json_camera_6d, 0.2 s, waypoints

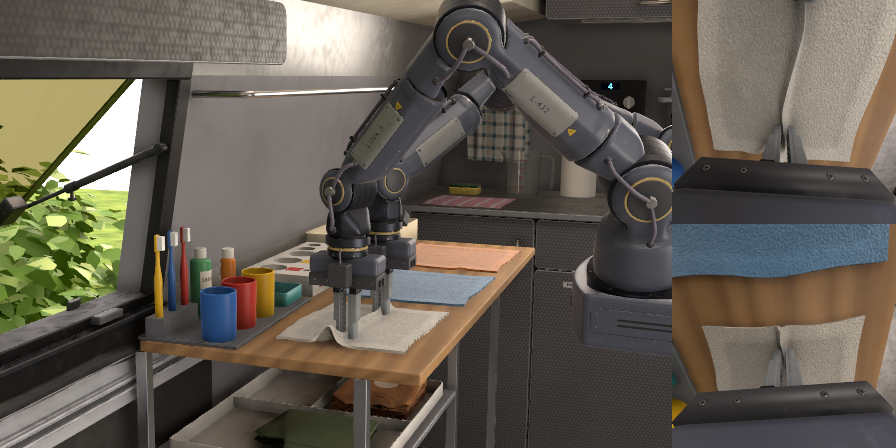R 78 144 1580, 0 99 16, 94 6 -35, 4. L 17 167 1435, -1 99 16, 94 6 -35, 8. Base. Camera 1239, 0 -99 -16
{"right": {"position": [0.078, 0.144, 1.580], "rotation": [0.351, -0.146, 0.925, 0.937, 0.056, -0.346], "gripper": 0.004}, "left": {"position": [0.017, 0.167, 1.435], "rotation": [0.352, -0.148, 0.924, 0.936, 0.064, -0.346], "gripper": 0.008}, "base": [0.000, 0.000, 0.000]}

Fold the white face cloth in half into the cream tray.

{"right": {"position": [0.078, 0.144, 1.581], "rotation": [0.351, -0.148, 0.925, 0.936, 0.055, -0.347], "gripper": 0.000}, "left": {"position": [0.018, 0.167, 1.435], "rotation": [0.352, -0.150, 0.924, 0.936, 0.057, -0.347], "gripper": 0.009}, "base": [0.000, 0.000, 0.000]}
